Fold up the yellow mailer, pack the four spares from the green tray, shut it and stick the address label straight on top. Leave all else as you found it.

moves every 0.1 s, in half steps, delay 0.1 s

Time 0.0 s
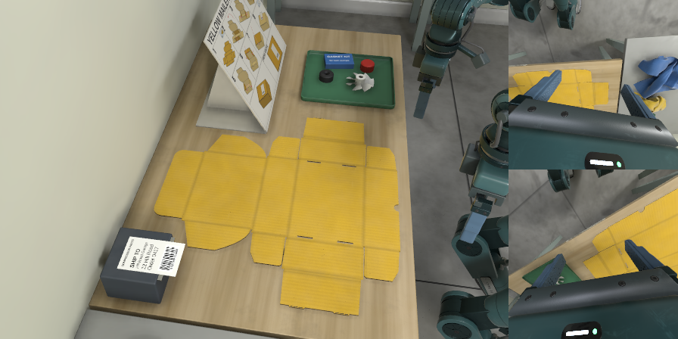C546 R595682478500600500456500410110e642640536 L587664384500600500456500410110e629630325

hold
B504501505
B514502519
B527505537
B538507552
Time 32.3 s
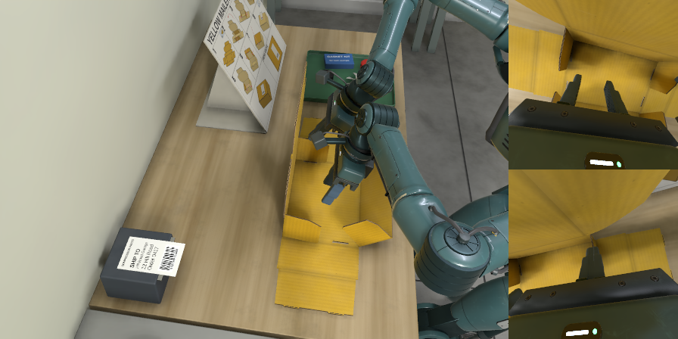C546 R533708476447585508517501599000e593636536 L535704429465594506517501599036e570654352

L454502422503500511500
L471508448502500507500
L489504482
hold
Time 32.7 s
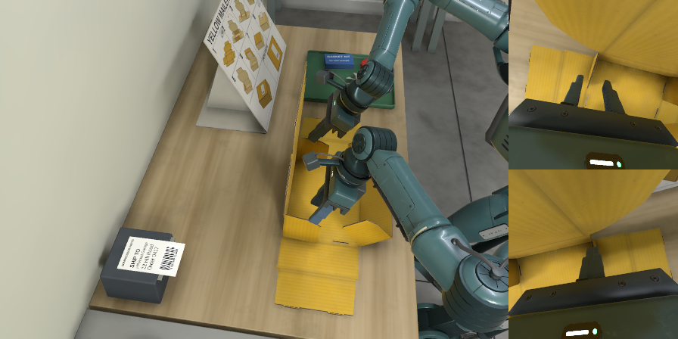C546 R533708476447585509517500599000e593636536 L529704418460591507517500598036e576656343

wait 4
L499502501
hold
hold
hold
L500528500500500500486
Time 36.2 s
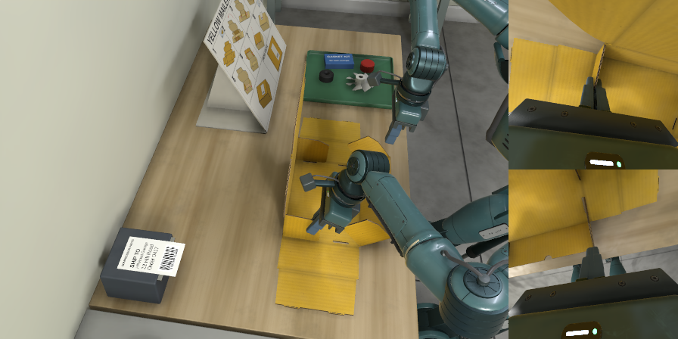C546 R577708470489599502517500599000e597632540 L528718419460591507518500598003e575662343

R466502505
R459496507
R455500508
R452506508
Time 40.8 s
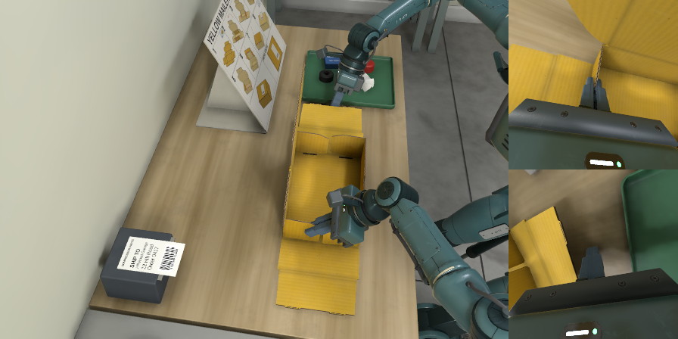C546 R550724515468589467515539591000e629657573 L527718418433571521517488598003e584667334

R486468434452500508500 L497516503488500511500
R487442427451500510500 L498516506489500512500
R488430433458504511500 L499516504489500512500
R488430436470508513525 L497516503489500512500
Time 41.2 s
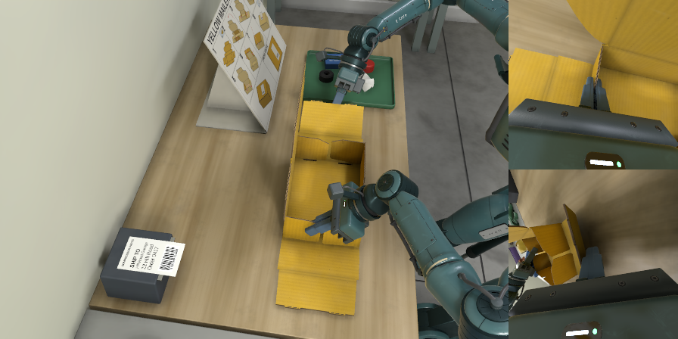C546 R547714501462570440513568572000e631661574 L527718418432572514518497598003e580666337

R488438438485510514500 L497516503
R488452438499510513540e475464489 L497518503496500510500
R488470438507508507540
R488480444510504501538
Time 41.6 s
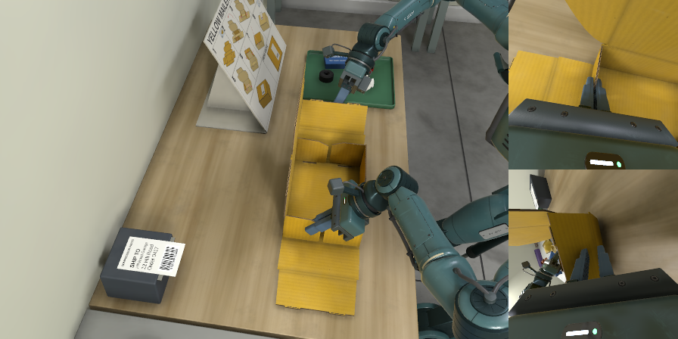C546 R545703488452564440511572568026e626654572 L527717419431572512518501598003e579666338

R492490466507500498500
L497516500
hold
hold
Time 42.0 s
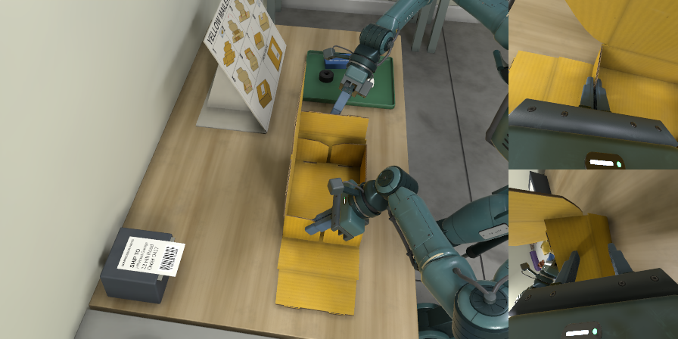C546 R545701484453567442512570571055e622652570 L527717419431572512518501598003e579666338

R497502500
hold
R495504485500500500510
R492508458
R488516441508500500500
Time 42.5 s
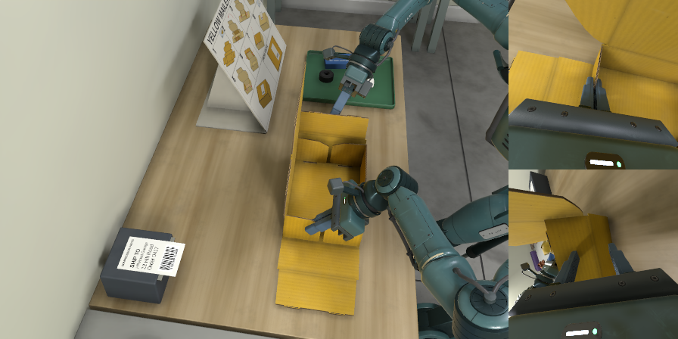C546 R544702481452566442512570571060e618652568 L527717419431572512518501598003e579666338

R488526441521500497500
R492534455536500492500e428462433
R496540472552500490500e427450419
R497542489560500489495e432452410
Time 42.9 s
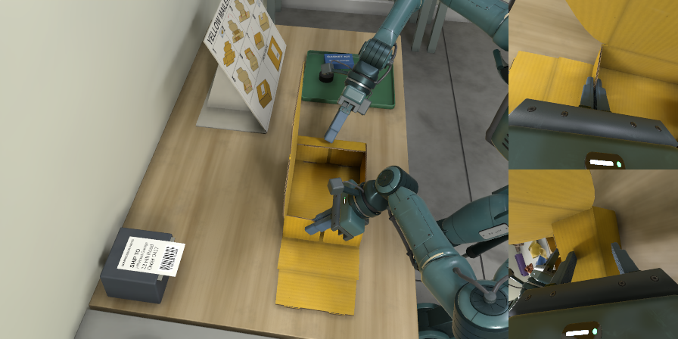C546 R542707471455578457514554583065e604644554 L527717419432572512518501598003e579666339

R499544501563500489500e439458406
R500544508556500491492
R500546508544500493500
R501542511532502494481
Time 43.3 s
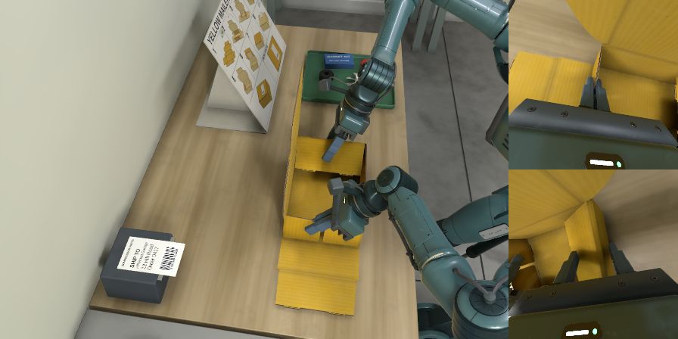C546 R542716470460592493516514598055e593638537 L527717419431572512518501598003e579666339

R501530511521502495500
R502518515513500498478
R503510521
R504502522501500499493
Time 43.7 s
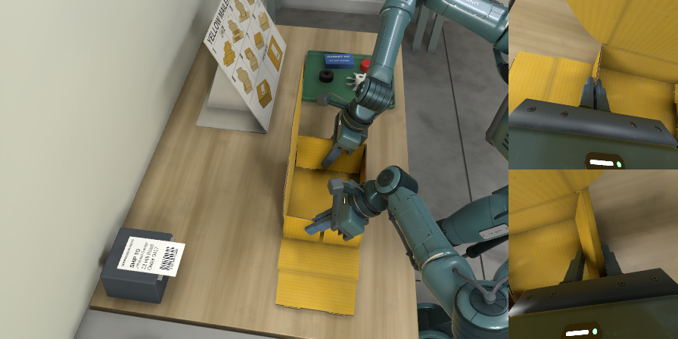C546 R543722473463593506516500599025e591639533 L527717419431572512518501598003e579666339

R503496521
R499496510500500500490
R497498497
R496500496501500499486
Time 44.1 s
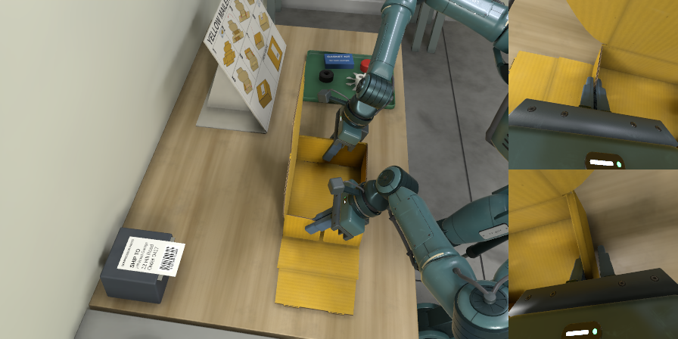C546 R543721476463593506516500599013e592639535 L527717419431571512518500598003e579666339

R496500496500500500500
hold
hold
hold
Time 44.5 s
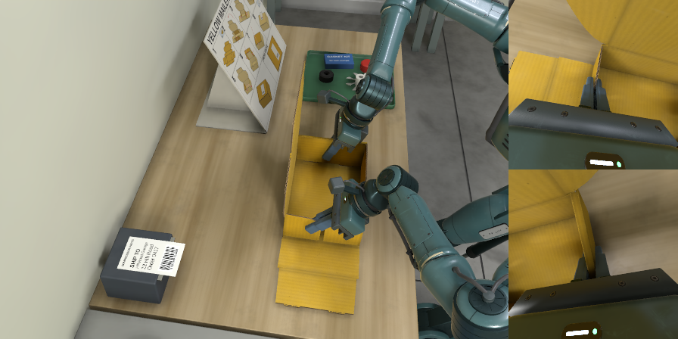C546 R543721475463593506516500599009e591639535 L527717419431571512518500598003e579666339

hold
R497514500500500500508
R494526500
R496532499
R497532500
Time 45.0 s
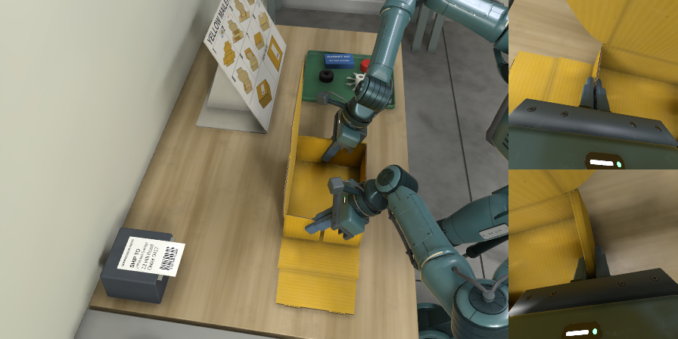C546 R542723475462593506516500599009e591640534 L527717419431572512517501598003e579666339

R500530500
R500532500
R500532500
hold
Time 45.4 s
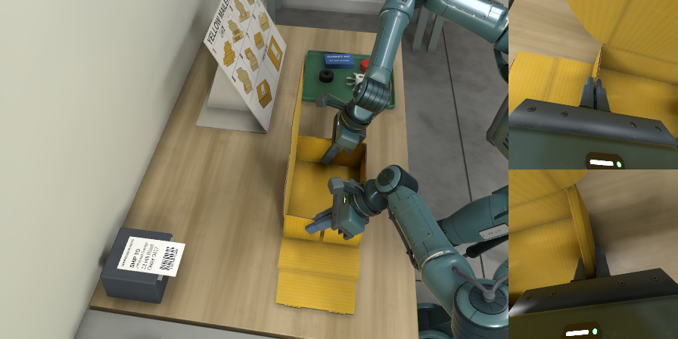C546 R543724475464593505516501599009e591641534 L527717419431572512517501598003e579666339

R497530500
hold
R497528500502500504490 L496516496499500510514
R497522500
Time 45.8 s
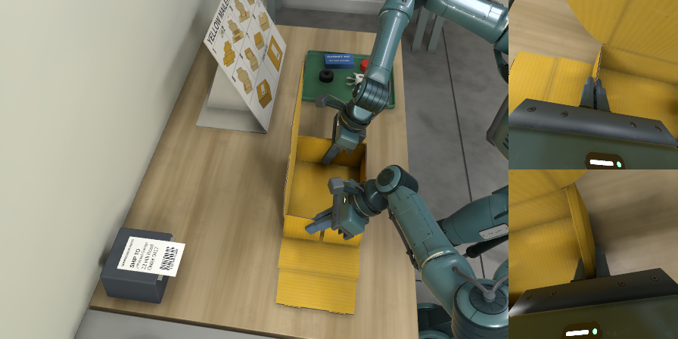C546 R543724475465593505516501599009e591641534 L527717419431572512518501598007e579666339

R497516500 L496514496
L497494497499500507500
L497470497e502482494
Re497498492 L496450499
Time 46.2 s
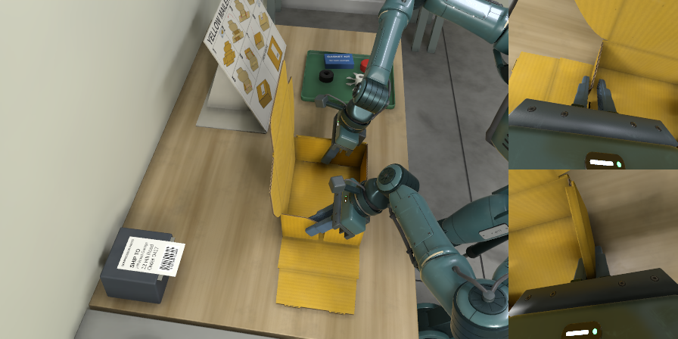C546 R543724475465593505516501599009e591641535 L527714419430571511517502599017e579665339

L497442495502500504500
L497442465505502494500
L497450428509502484484
R497514500495500506500 L497470395514504472500
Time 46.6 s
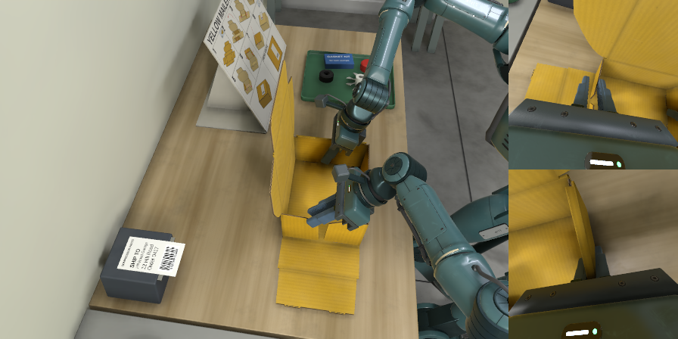C546 R543724475465593505516501599009e591640534 L527702411433573514518498598014e587659331

R497514500486500506500 L496492378516506464500
R497514500482500508500 L494502374518506462500
R497514500482502508500 L494510377519506463500
R497514500489502506500 L496538393519506461500
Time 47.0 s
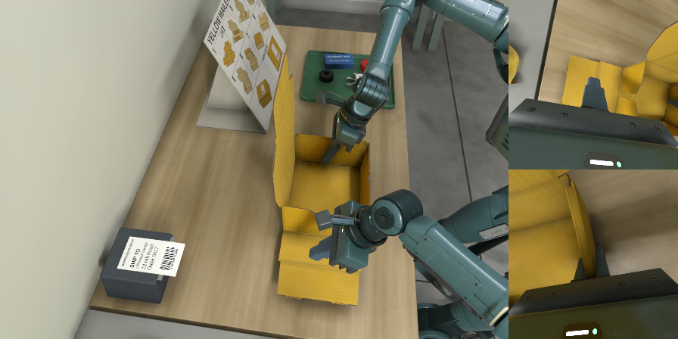C546 R543724475463593494516512598009e593642540 L526702383456586526518480596000e606660318

L497568422516506464500
R497514500499502504500 L498600469512506471500
L500612508509504478500e467512513
L501576517503502487500
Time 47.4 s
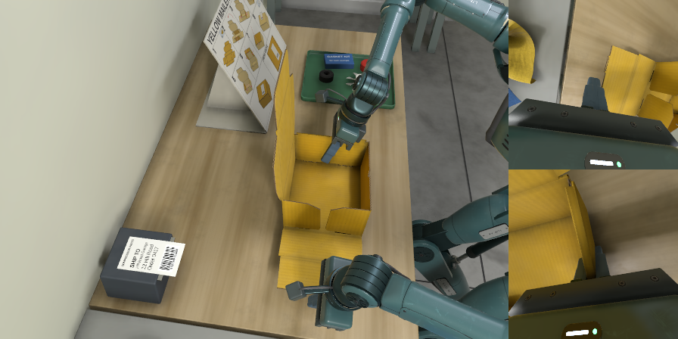C546 R543724475463593493516514598009e594642541 L526721374479591536516467593000e604662319

hold
hold
hold
R496514499504502504500 L503498530518500498500
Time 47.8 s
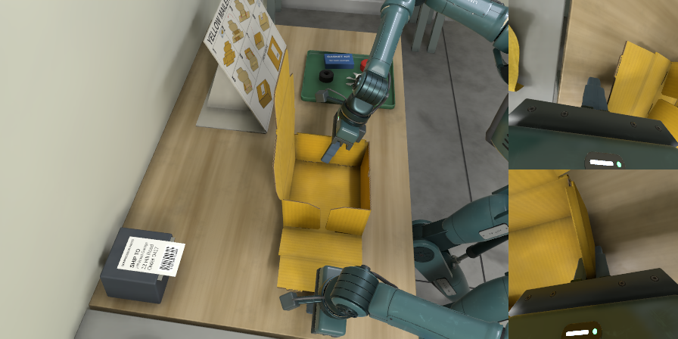C546 R543724475463593493516514598009e594642541 L526724375480591536516466593000e603663320

R497514497511500502500 L508490558539500495500
R497514497514500502500 L508468566549500493500
R498516496513502503500 L508442569549500493500
R497516497513502503500 L508428566542496498500
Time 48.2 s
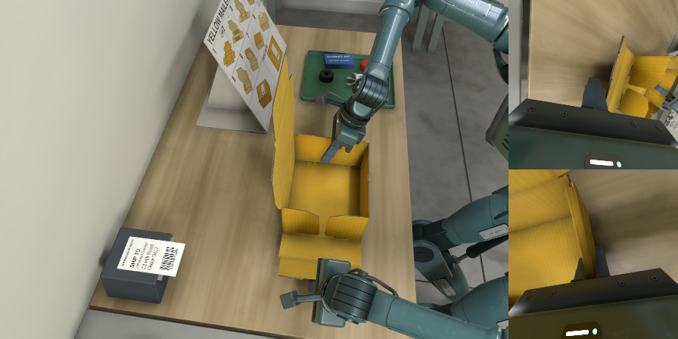C546 R543724475464593501516505599009e592641537 L528717388484575564513437577000e603664319

R497514497513502503500 L509430565534492504525
L509442562519488509500
R499514499504502504500 L509454559505488510540
L508468558493494507540
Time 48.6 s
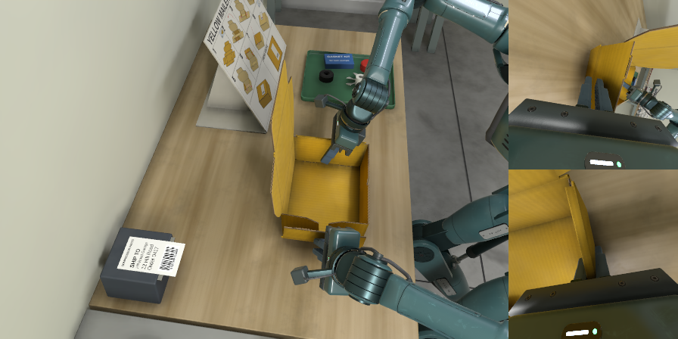C546 R543724475465593505515500599009e591641534 L530704402475564573511427567017e606663318

L507480555489498503538
L503490535
hold
hold
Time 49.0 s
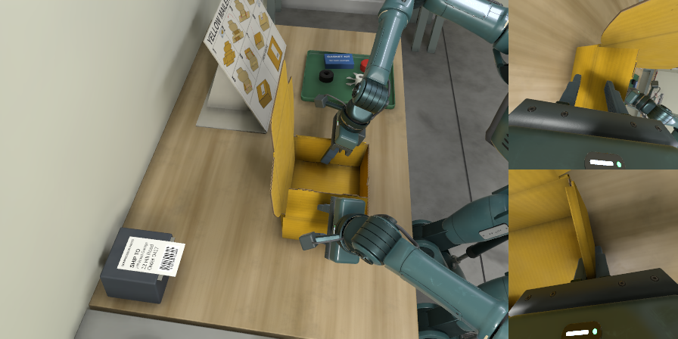C546 R543724475465593506516500599009e591641534 L531701410473567569512431571053e602662320

hold
hold
L500502500
L502506513500500500510
L508512534
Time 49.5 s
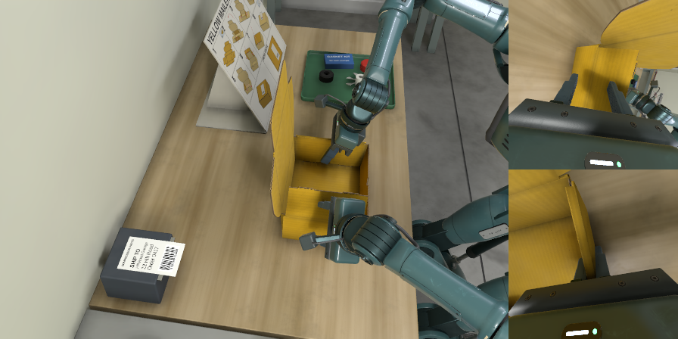C546 R543724475465593506516500599009e591641534 L532701411473566570512430571056e602662320

L510522549492500500500e470494516
L509530553479500503500e452488527
L508540545462502504500e443486537
L506544527447502506500e434478551
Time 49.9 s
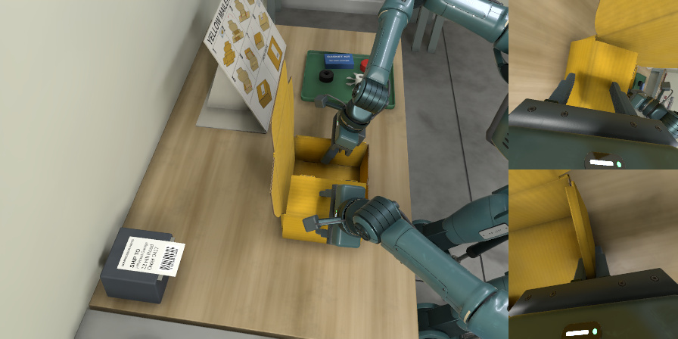C546 R543724475465594506515500599009e591641534 L534707421472576559513442581065e592660326

L502544510440500508495
L499544499438500509500
L497544492445500507492
L497548492455500505500
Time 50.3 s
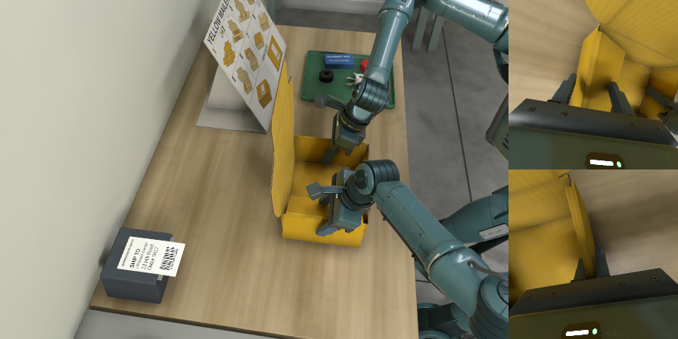C546 R543724475465594506516500599009e590641534 L534715422466591523516481597055e579656338

L497542489466498505481
L496530486478498504500
L496518483487500502478
L495510479
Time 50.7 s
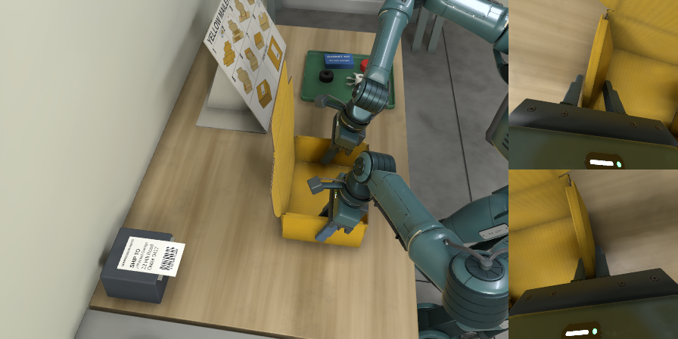C546 R543724475465594506515500599009e590641534 L534722420463593507516499599029e575656344

L494504476499500499493
L496498475
L495498482497498500488
L497500497
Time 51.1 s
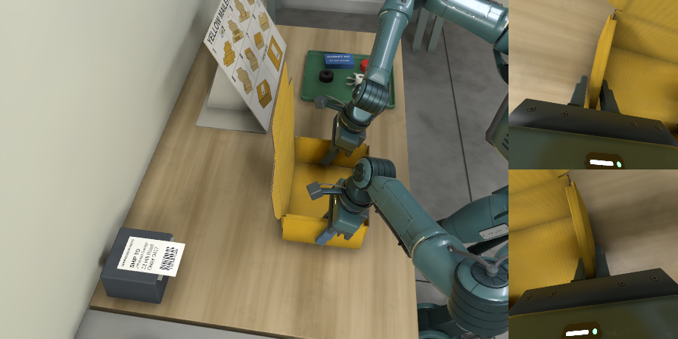C546 R542724474465594505515500599009e590641533 L533722417463593507517499599015e577656342

L497502500497498500485
L499502501
hold
hold
hold
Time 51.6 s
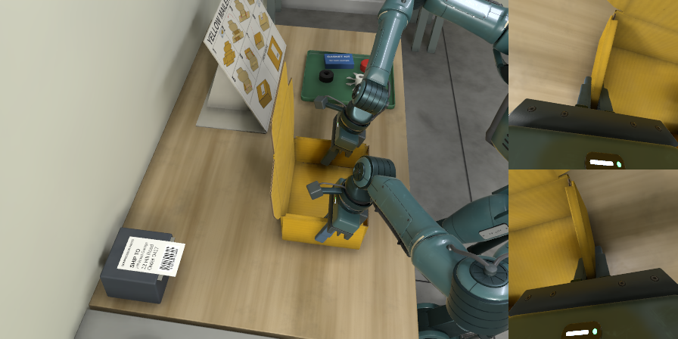C546 R543724474465594505516500599009e590641533 L533722417463593506516500599009e576656342

hold
R498514509504500504508 L499514499492500500508e491494513
L500526497486500501500
R498518509507500504500 L500534494486498501500
R499522510510500504500 L501534496490498499508
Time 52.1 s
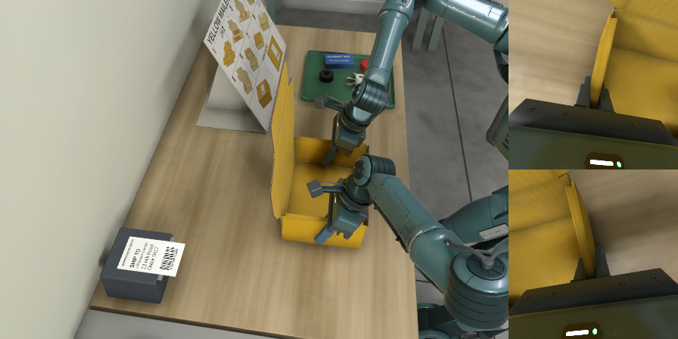C546 R543724474465594506516499599009e590641533 L533723417462592502517505598012e575656344

R499524510513500503500 L501532496
R499528510513500503500 L500532497494498500508
R499528510510502504508 L498532496
R499528510510502504500
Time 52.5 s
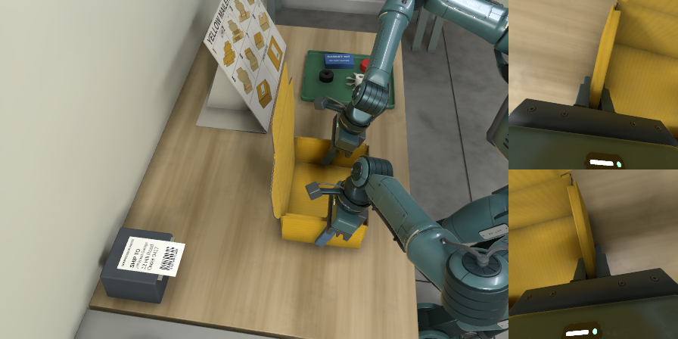C546 R543725474466594508515497599010e590641532 L534725417464593501517506598013e574656345

hold
hold
hold
L497526497
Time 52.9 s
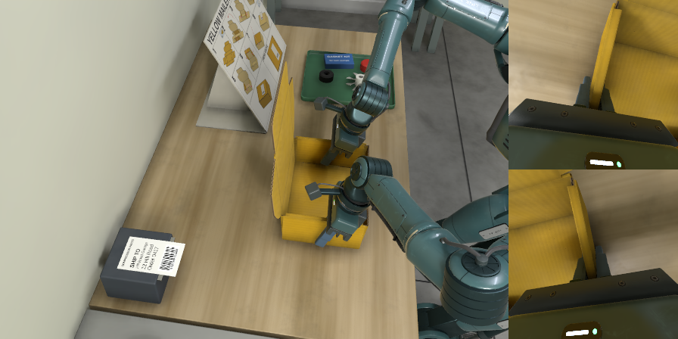C546 R543725474466594508514496599011e589641532 L534725416464593501517506598013e574656345

hold
R499526510507502504508
hold
hold
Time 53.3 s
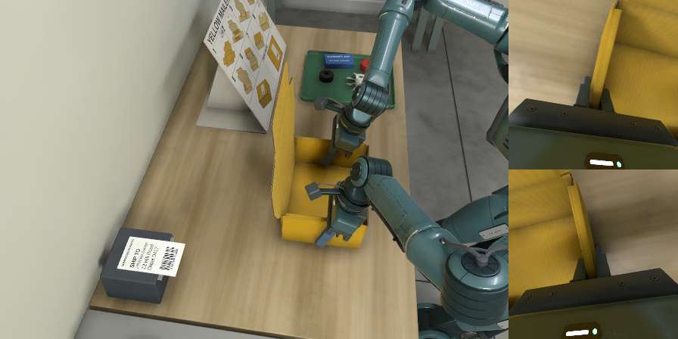C546 R543725474466594508514496599011e590641532 L534725416464593501517506598013e574656345

R499526510507502504514 L497526497498498506513
hold
hold
hold
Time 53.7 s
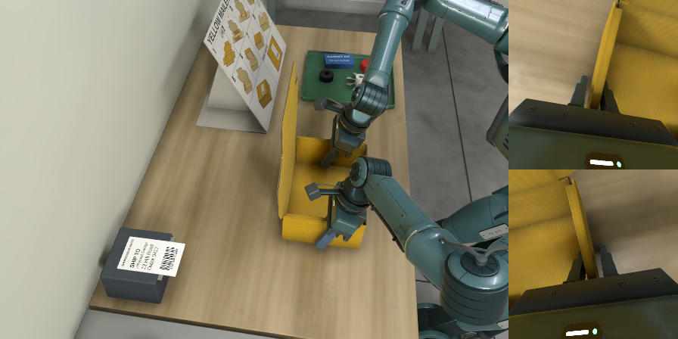C546 R543725475467594510515495599025e589641531 L534725416465594500517506598026e574656346

R495524503509500508500 L493524496494498510500
R492526503518500513500 L490526494488500516500
R489528503518498516500 L488528495488500519500
hold
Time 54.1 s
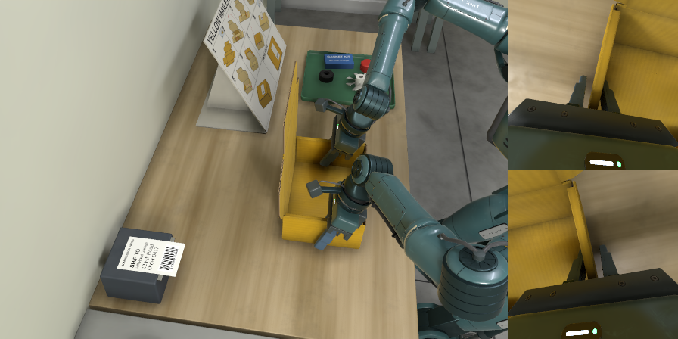C546 R542724476463592516514488598025e588640528 L533725416460592495517513598026e573656347

R494532498506502508500 L493532499
hold
hold
R496488499506504508515e500480484 L494488500498498511515
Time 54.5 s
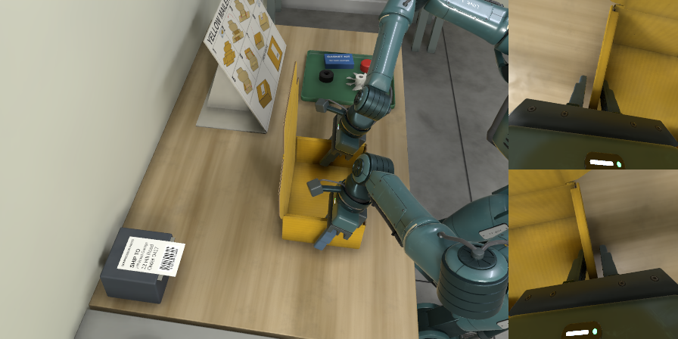C546 R542724476463592516514488598025e588640528 L533725416461592495518513598026e573656347

R496444499 L497442500
R497402500 L499402501
R506392505503500505540 L507392501e514450491
R516414536502500504540 L505412497500500503500
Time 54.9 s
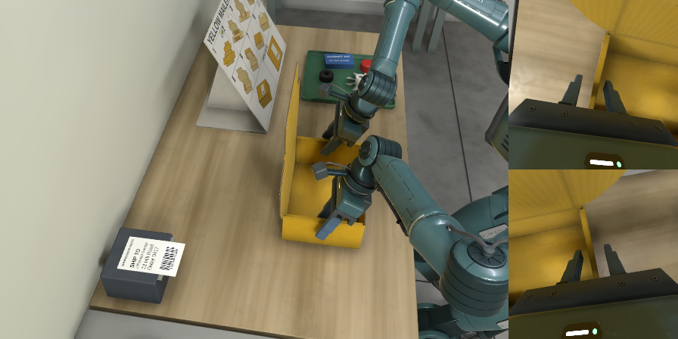C546 R542707476461590518515486598049e593630530 L533708415457590494516514598041e575648346

R528438571500500503540 L503432487504496498500
R542472594499498501540 L505440486516480482500
R553502603499494499535e574502600 L506440484531462466500
R559518606494492498500e587516601 L505440486537454458500
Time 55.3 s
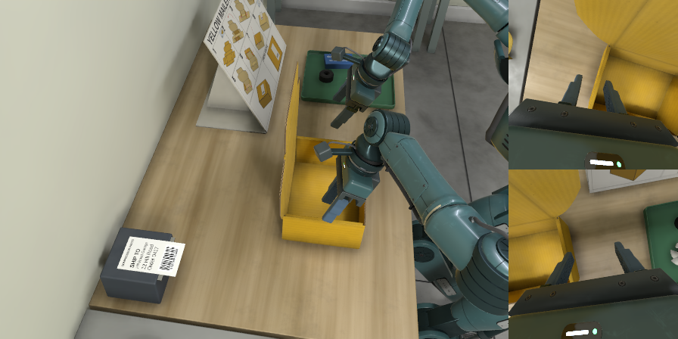C546 R551700495460590517513487598085e607626548 L534693412469595499502501600041e579644342

R559518606494490498500 L503440484539454457500
R559518606494488498500 L505440486539454457500
R559518606493488499500 L505440486537454455500
R559518606493488499500e638590580 L503440484537454455500
